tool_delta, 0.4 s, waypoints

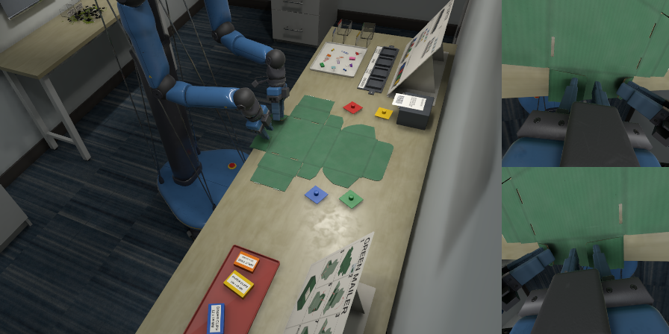R -26 1059 1166, 31 92 23, -42 35 -84, 30. L 21 1060 1261, 0 92 -39, -42 -35 -84, 30. Base. Camera 1923, -6 73 68, 100 8 0

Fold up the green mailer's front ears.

R498501509503500501500 L499499508497500499500 B500500500
